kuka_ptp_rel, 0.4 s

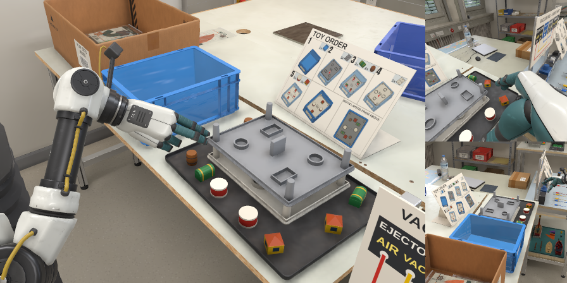R joints 21 49 134 -158 98 -84, 471 -274 294, 63 27 -73, 48 -87 9, 96, tips 15 -12 123, 24 105 124, 6 106 125, -10 40 67, -22 39 60. Torso joints 451. Base. Camera 192 -893 746, 41 71 -58, 86 -50 -1

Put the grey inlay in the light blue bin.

PTP_REL {A1 0.71, A2 -2.73, A3 -0.25, A4 -1.90, A5 1.25, A6 -2.31}
SET_base({forward 28.7, left 25.6, turn_left 0.37})
